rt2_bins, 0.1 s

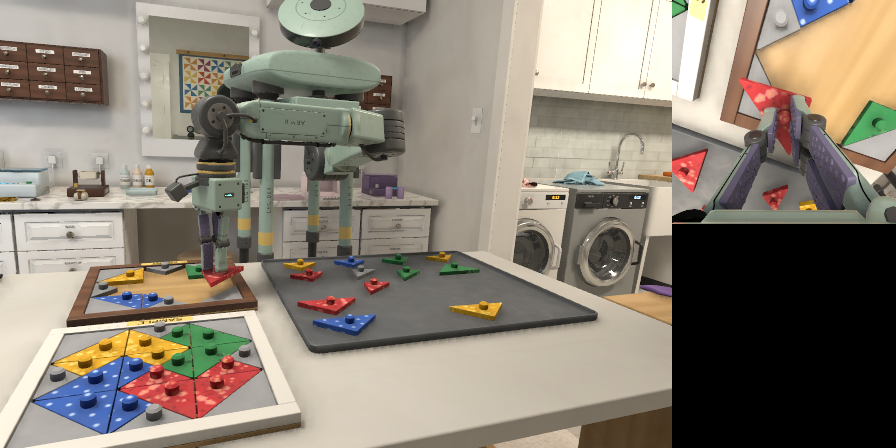R 613 -408 73, 0 0 -100, -97 -26 0, 12. Base. Camera 1373 -589 293, -86 47 -19, 47 88 4

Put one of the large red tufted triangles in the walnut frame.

0 127 124 125 128 129 120 255 128 128 128
